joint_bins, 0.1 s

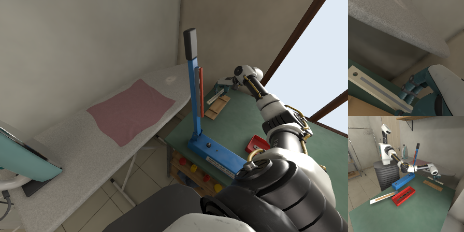R joints 20 66 67 83 -59 -39, 468 -647 91, 8 -5 -100, 98 20 7, 15, tips 16 31 124, 23 61 125, 7 61 125, -10 43 56, -22 42 51. Torso joints 288. Base. Head -33 46. Camera 97 -50 622, 52 -37 -77, -54 -84 4

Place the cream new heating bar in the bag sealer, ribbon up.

121 128 144 101 141 168 2 128 128 128 128 128 128 128 128 128 128 128 128 128 128 128 128 128 128 128 128 128
